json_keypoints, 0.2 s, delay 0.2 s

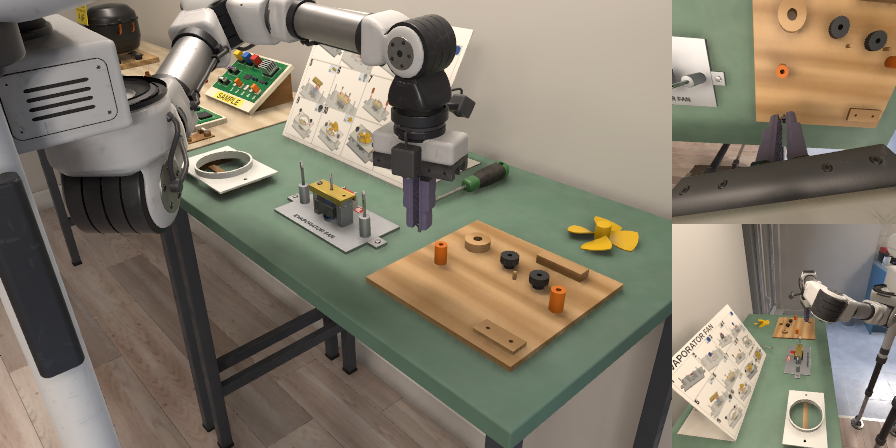R 575 -116 94, 0 -1 -100, 35 -93 1, 8. Base. Camera 96 -648 483, 48 73 -48, 82 -57 -6
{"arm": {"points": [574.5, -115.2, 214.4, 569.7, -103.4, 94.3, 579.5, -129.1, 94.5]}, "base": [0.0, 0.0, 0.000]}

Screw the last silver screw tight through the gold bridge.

{"arm": {"points": [582.1, -15.2, 230.9, 576.4, -7.1, 110.9, 587.8, -23.5, 110.9]}}
